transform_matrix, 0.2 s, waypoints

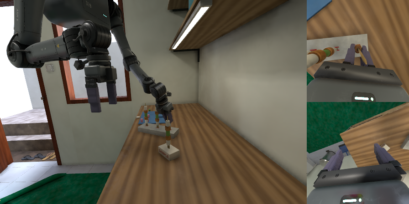R 239 -290 298, 0 0 -100, 0 100 0, 94. L 405 113 100, 22 31 -93, 82 -57 0, 21. Base. Camera 488 -696 394, -20 96 -21, 98 20 -6
right matrix: -1.000 -0.002 0.001 0.239 -0.002 1.000 0.000 -0.290 -0.001 0.000 -1.000 0.298; gripper: 0.094
left matrix: 0.532 0.819 0.217 0.405 0.760 -0.574 0.306 0.113 0.375 0.002 -0.927 0.100; gripper: 0.021
base: 0.000 0.000 0.000

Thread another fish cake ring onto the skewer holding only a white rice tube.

left matrix: 0.532 0.819 0.215 0.405 0.760 -0.574 0.305 0.114 0.373 0.001 -0.928 0.100; gripper: 0.036
